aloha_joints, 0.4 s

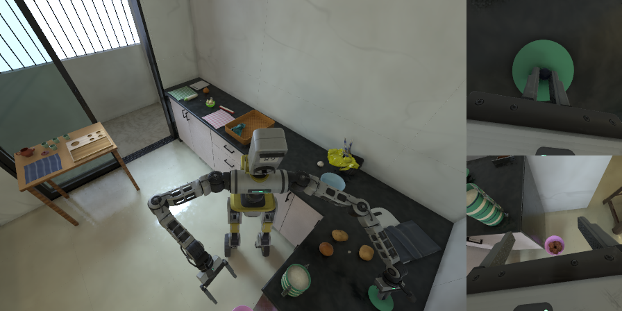R joints 87 69 -89 116 88 -39 0, 493 -174 238, 51 57 -65, 74 -67 0, 110. L joints 75 65 -99 48 107 -49 -16, 505 601 47, 34 3 -94, 12 -99 1, 18. Torso joints 481. Base. Camera 664 -141 1217, -70 1 -72, 1 100 0
[1.306, 1.142, -1.733, 0.832, 1.873, -0.863, -0.274, 0.16, 1.516, 1.196, -1.547, 2.031, 1.542, -0.686, -0.001, 1.00, 0.481, 0.000, 0.000, 0.000]

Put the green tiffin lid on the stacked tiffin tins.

[1.599, 1.263, -1.744, 1.025, 1.732, -1.107, -0.214, 0.01, 1.518, 1.197, -1.546, 2.031, 1.545, -0.688, -0.003, 1.00, 0.480, 0.000, 0.000, 0.000]
